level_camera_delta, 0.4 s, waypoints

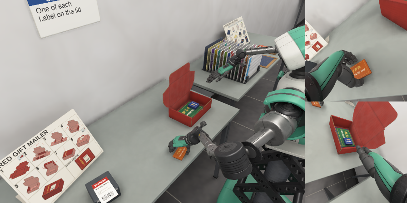R 445 781 1260, 6 100 0, -100 6 -3, 30, tips 55 104 74, 27 143 97, 5 154 102, -18 145 98, -40 123 85. L 103 916 787, 1 100 4, 85 1 -52, 63, tips 14 -8 124, 21 -86 125, 4 -86 125, -12 -87 121, -28 -89 109. Base. Camera 930, -3 59 81, 100 6 0

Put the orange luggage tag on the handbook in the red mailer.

R499500500500500500499t501500500i500500500m500499500r500500500l500500500 L501509498500500500493t501498500i500502500m500501500r500507500l500506500 B500500500
